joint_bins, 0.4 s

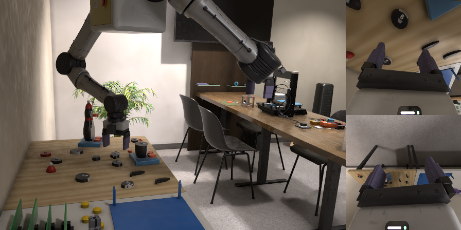R joints 46 20 -56 87 48 -100 51, 536 -103 1136, 0 0 -100, 0 -100 0, 94. L joints -31 30 -56 112 -12 -71 -72, 6 128 905, 0 0 -100, 69 -72 0, 80. Torso joints 653. Base. Camera -377 -1110 1323, 45 87 -22, 89 -45 4

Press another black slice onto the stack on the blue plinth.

128 128 128 128 128 128 128 255 134 114 75 78 94 145 81 221 128 128 128 128
